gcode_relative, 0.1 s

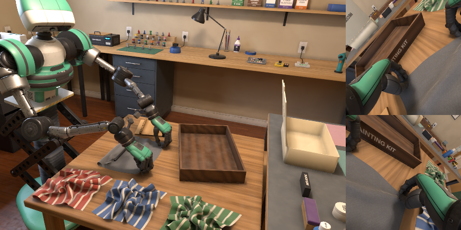R 645 -179 754, -2 0 -100, 99 11 -2, 0, tips 16 44 121, 23 56 124, 6 55 123, -10 40 60, -21 40 54. L 642 32 754, -2 -1 -100, -99 11 2, 6, tips 15 -36 124, 23 -57 125, 6 -58 125, -10 -40 65, -21 -39 59. Base. Camera 1040 -1003 1425, -29 86 -42, 94 34 4

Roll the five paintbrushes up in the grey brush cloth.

T1 G91 G1 X0.0 Y0.0 Z0.0 A0.0 B0.0 C0.0 S3.7
T1 M100 (thumb) -0.5 -1.1 0.9
T1 M100 (index) 1.0 1.0 0.6
T1 M100 (middle) 0.0 0.9 1.5
T1 M100 (ring) 0.7 0.9 0.4
T2 G91 G1 X0.0 Y0.0 Z0.0 A0.0 B0.0 C0.0 S14.3
